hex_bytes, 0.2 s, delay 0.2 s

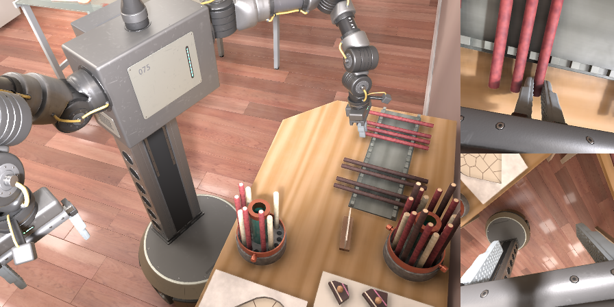R -358 565 322, 0 100 0, -70 0 -71, 110. L 372 988 988, 22 97 -11, -45 -1 -90, 13. Base. Camera 1813, -7 73 68, 100 10 0

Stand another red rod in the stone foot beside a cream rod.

8008008008008008000008308307107FE7E47F1FFF800800800
